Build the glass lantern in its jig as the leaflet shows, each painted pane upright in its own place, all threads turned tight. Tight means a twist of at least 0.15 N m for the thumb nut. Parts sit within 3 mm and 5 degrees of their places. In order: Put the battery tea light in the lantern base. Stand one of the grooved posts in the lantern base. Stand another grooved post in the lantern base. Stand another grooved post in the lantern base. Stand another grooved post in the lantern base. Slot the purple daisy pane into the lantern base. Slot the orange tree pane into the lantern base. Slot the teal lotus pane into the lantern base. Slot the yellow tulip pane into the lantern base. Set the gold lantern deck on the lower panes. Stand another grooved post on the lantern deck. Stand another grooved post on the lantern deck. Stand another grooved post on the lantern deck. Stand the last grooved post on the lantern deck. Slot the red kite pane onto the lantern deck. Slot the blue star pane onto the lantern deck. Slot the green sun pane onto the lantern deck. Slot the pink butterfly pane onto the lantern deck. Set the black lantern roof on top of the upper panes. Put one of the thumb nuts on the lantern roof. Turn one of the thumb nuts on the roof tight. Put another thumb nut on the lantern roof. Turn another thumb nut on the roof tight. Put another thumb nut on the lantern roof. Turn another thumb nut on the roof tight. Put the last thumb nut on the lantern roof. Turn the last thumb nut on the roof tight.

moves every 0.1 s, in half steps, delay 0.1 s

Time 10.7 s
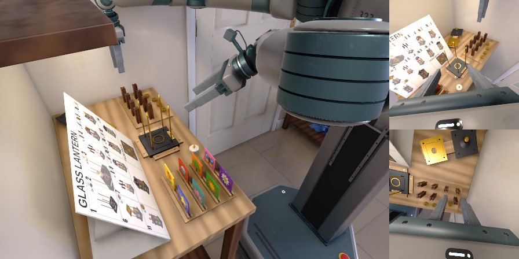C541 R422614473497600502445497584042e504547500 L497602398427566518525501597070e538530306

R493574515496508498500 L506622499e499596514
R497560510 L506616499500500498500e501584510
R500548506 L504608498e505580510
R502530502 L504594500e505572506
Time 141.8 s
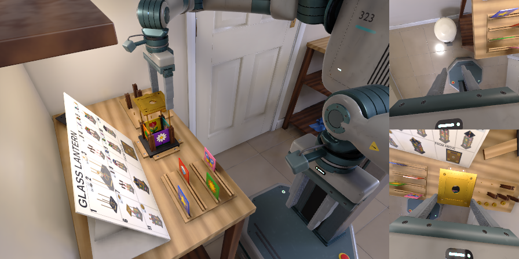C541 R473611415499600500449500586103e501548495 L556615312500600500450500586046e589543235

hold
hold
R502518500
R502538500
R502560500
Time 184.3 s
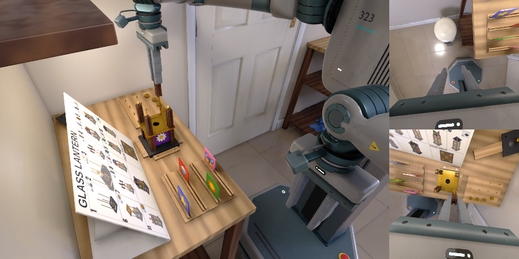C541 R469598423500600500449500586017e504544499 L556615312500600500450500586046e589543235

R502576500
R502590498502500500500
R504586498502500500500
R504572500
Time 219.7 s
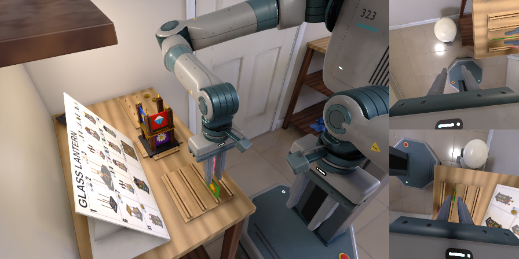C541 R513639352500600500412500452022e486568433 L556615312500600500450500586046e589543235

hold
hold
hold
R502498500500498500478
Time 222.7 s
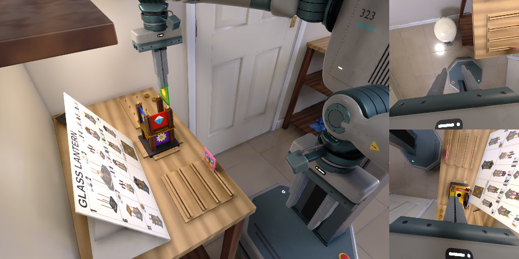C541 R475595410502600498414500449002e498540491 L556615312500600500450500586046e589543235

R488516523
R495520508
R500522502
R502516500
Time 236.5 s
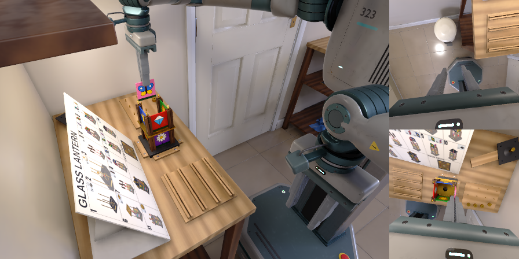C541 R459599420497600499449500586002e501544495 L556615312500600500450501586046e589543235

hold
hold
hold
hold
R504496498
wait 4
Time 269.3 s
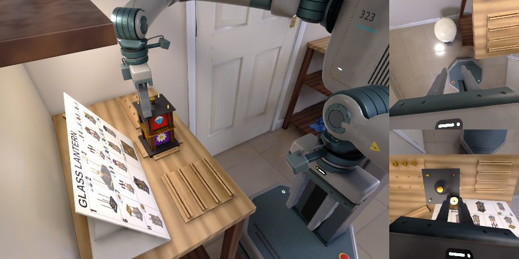C541 R462612397501600500516500401022e491535477 L556615312500600500450500586046e589543235

R502498500502642500500
R502498502502644500500e497492490
R502498502502644500500
R502498502502644500500
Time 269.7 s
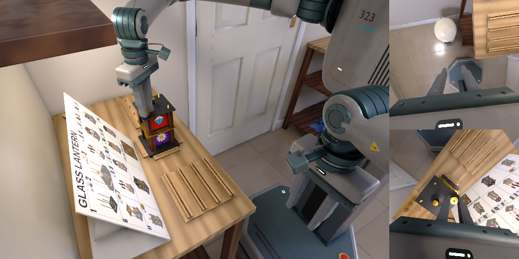C541 R462612397501600499438500421022e491534477 L556615312500600500450500586046e589543235

R502498502502642498500
R502498502502642498500e495494488
R502498502502642498500
R502498502502642498500
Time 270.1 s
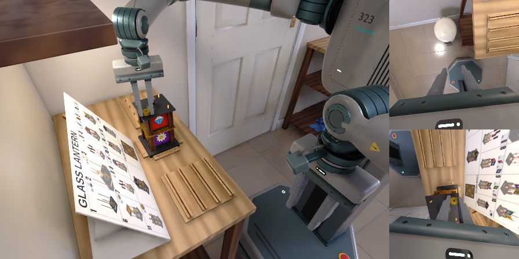C541 R462612397500600499400500492022e491533477 L556615312500600500450500586046e589543235

R502498502502642498500
R502498502502644498500e497498492
R504498502502644498500
R504498502502644498500
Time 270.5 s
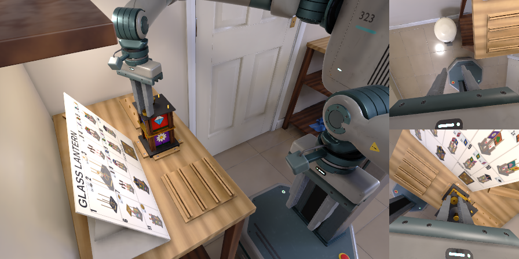C541 R462612397500600500427500568022e491533477 L556615312500600500450500586046e589543235

R504498502502642498500e497498492
R504500502502642498500
R504500502502642500500e497496492
R504500500502642500500
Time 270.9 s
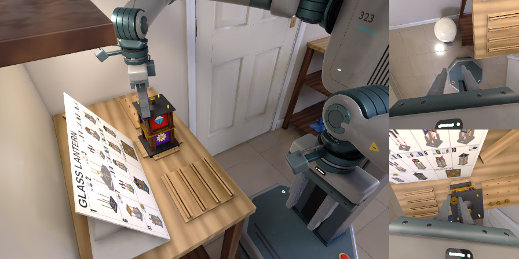C541 R462612397501600500501500600022e491533477 L556615312500600500450500586046e589543235

R504500500502642500500e497498492
R504500500502644498500
R504500500502644498500e497498492
R504500500502644498500
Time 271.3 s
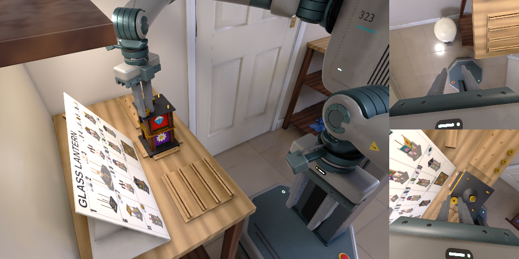C541 R462612397500600500574500567022e491532476 L556615312500600500450500586046e589543235

R504500500502634500500e498496496
R502500500500596500500
R502500500500552500500
hold
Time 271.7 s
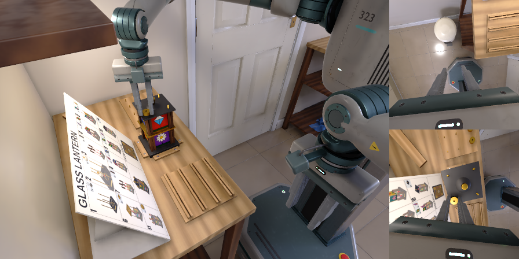C541 R462612397501600500600499508022e491532476 L556615312500600500450500586046e589543235

hold
hold
hold
R502500500500454500510
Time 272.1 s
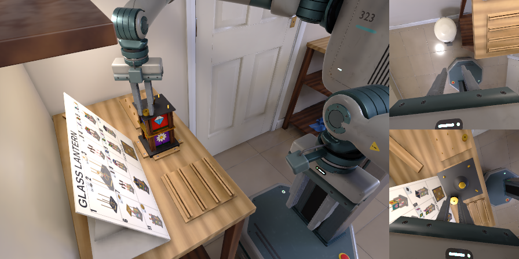C541 R462612397501600500600499499022e491532476 L556615312500600500450500586046e589543235

R502500500500408500500e498500496
R502498500500372500500
R502496500500360500500
R504496498500358500500
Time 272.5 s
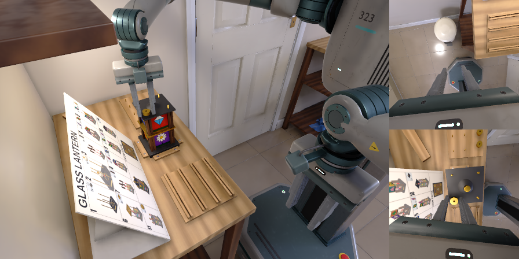C541 R462612398501600500592499539032e491532476 L556615312500600500450500586046e589543235

R504498500500358500500e497502492
R502498500498358500500
R502496500498358500500
R502498500500358500500e498500496
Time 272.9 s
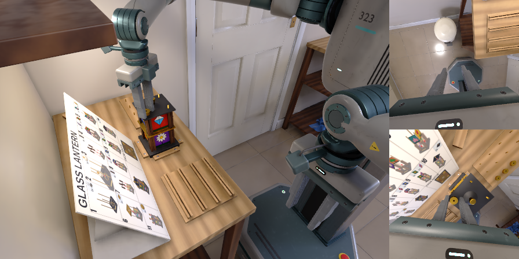C541 R462612397501600500524500597032e491533476 L556615312500600500450500586046e589543235

R502498500500358500500
R502496498500356500500
R502498500500356500500
R502498500500358500500e498504498
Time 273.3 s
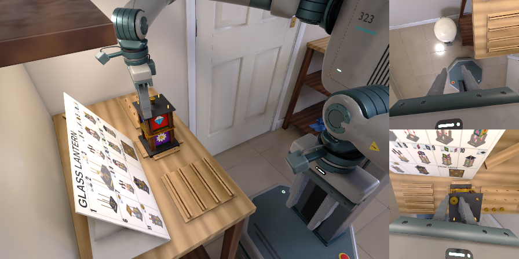C541 R462612397501600500445500583032e491533476 L556615312500600500450500586046e589543235

R502498500498358500500
R502498500498358500500
R504500500498358500500e498502496
R504498500500358500500
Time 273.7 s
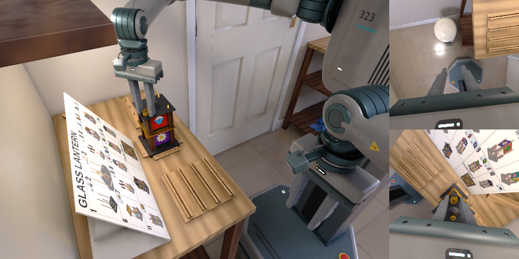C541 R462612398501600500401501516032e491534477 L556615312500600500450500586046e589543235

R502496498500358502500
R502496498500356502500e497502492
R502498500498356500500
R502498500498358500500
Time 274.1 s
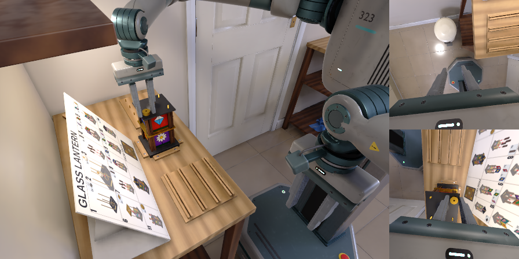C541 R462612397501600501422501438032e491534476 L556615312500600500450500586046e589543235

R504498500498358500500e498502496
R504498500500358500500
R502498500500358500500
R502498500498358500500e498500496
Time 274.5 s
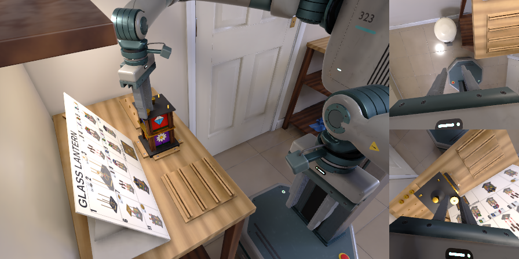C541 R462612397501600501493501400032e491534476 L556615312500600500450500586046e589543235

R502498500498358500500
R502496500498356500500
R504496500498364500500
R502498500500402500500
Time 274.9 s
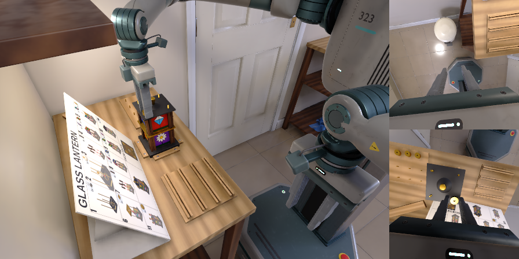C541 R462612397501600500568499427032e491535477 L556615312500600500450500586046e589543235

hold
hold
hold
hold
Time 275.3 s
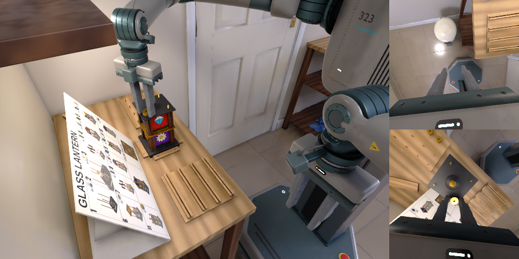C541 R462612397501600501588499453032e491535476 L556615312500600500450500586046e589543235

hold
R504498500500546500482e498496496
R504498500500592500500
R502498500500626502500e498496496
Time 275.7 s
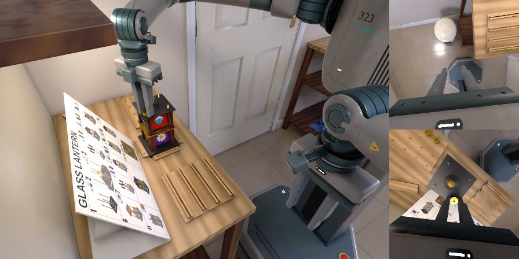C541 R462612397501600500576499435023e491535476 L556615312500600500450500586046e589543235

R502498500502638502500
R502498500502642500500e498496496
R502498500502642500500
R502498500502642500500
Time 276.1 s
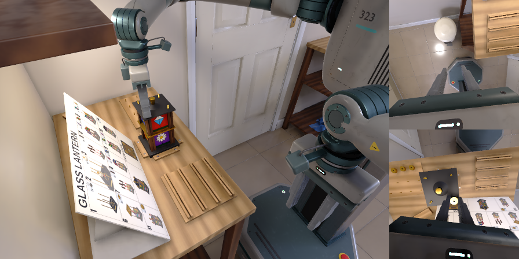C541 R462612397501600500506500400023e491534476 L556615312500600500450500586046e589543235

R502498500502642500500e498498496
R502498500502644500500
R502498502502644500500e498496496
R502498502502644500500
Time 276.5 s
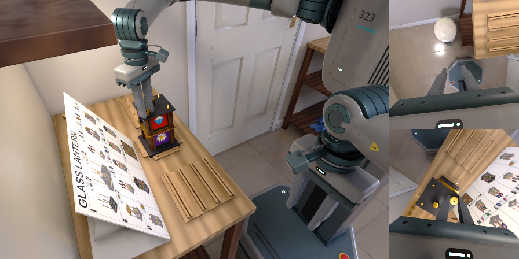C541 R462612397501600500430500428023e491534477 L556615312500600500450500586046e589543235

R502498502502642500500e497496492
R502498502502642500500
R502498502502642500500
R502498502502644498500e497494490
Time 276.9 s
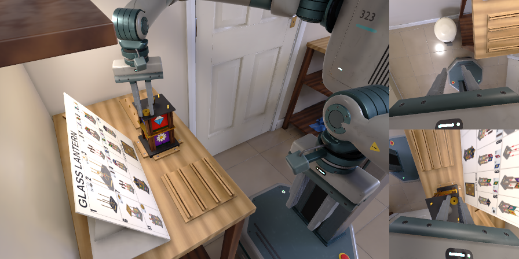C541 R462612397500600500400500502023e491534477 L556615312500600500450500586046e589543235

R504498502502644498500
R504498500502644498500
R502498500502642500500
R502498500502642500500e497496492
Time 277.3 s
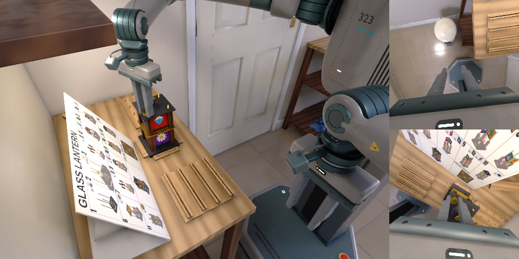C541 R462612397501600500435500576022e491533476 L556615312500600500450500586046e589543235

R502498500502642500500
R502498500502642500500
R502498500502642500500e497496492
R502498500502644500500
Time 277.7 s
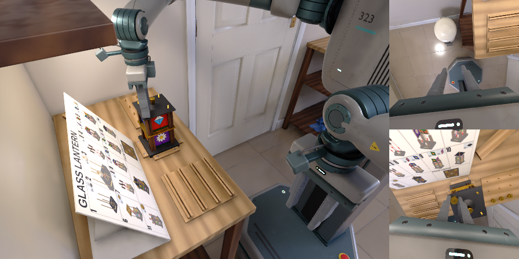C541 R462612397501600500511500599022e491533476 L556615312500600500450500586046e589543235

R502498502502644500500
R502498502502644500500e498498496
R502498502502642500500
R502498502502642500500
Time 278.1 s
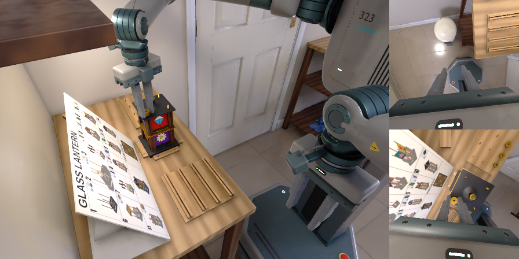C541 R462612397501600500581500559022e491532476 L556615312500600500450500586046e589543235

R502498502502636500500e497498492
R502498502502598500500
hold
hold
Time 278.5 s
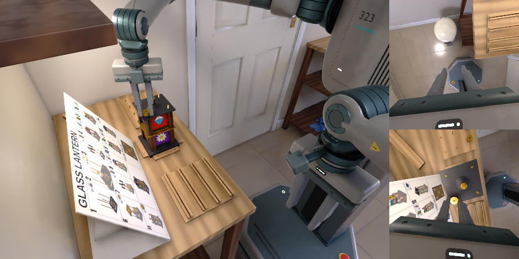C541 R462612397500600500600500501022e491532476 L556615312500600500450500586046e589543235

R504498502502506500490
hold
hold
hold
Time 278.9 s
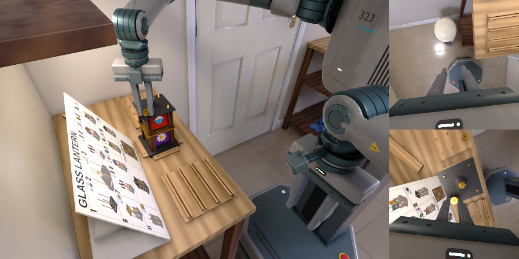C541 R462612397500600500600500498022e491532476 L556615312500600500450500586046e589543235

hold
R504498502500452500510
R504498502500406500500e498500496
R502498500500370500500
R502498498500360500500
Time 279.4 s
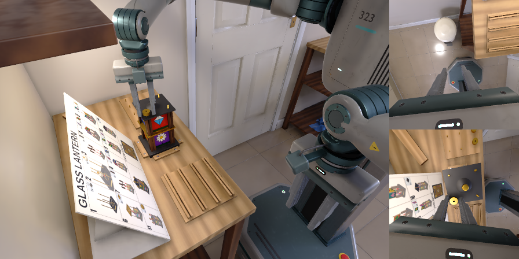C541 R462612398500600500592500539032e491532477 L556615312500600500450500586046e589543235

R502498498500358500500e497500492
R502498500500358500500
R502498500500358500500
R502498500500356500500
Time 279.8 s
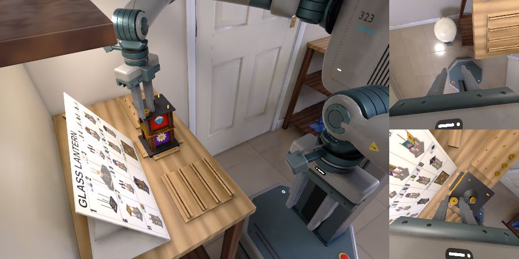C541 R462612397501600500534500594032e491532476 L556615312500600500450500586046e589543235

R502498500500356500500e497502492
R502498500500356500500
R502496500500358500500
R504498500500358500500
